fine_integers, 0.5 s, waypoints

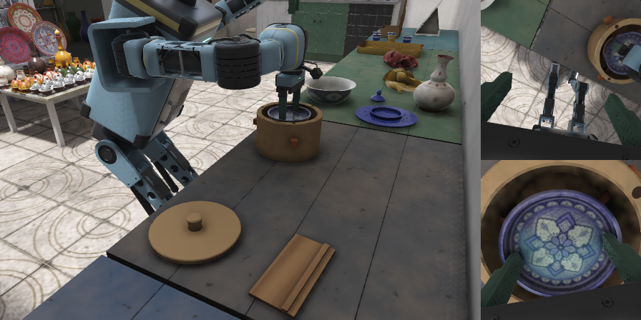R 467 -76 126, 0 -1 -100, -27 -96 1, 95. L 443 129 402, 0 0 -100, 0 -100 0, 110. Base. Camera 564 -1104 514, -21 85 -48, 97 23 -1
46664,-7615,12598,31063,-4304,-30,9531,44258,12948,40214,31373,-6,-14,11000,0,0,0

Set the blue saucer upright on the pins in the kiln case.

46667,-7652,10081,31065,-4310,-22,9782,44263,12963,40252,31371,-3,-12,11000,2,0,0
